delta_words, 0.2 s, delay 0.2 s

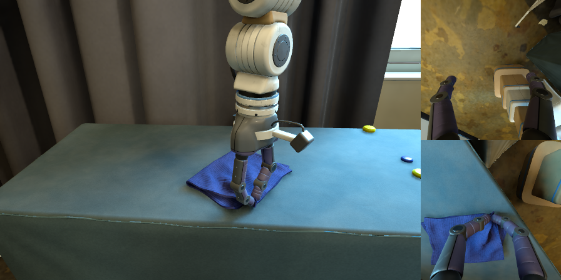R 63 297 400, 0 100 0, -72 0 -69, 0, tips 0 -8 146, 0 8 147. L -845 97 195, 0 100 0, 78 0 63, 126, tips 0 75 146, 0 -74 147. Camera 320, -1 44 90, 100 3 0

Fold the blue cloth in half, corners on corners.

R left 3 up 1 away 4t500531479i500455464 L tipaway 0
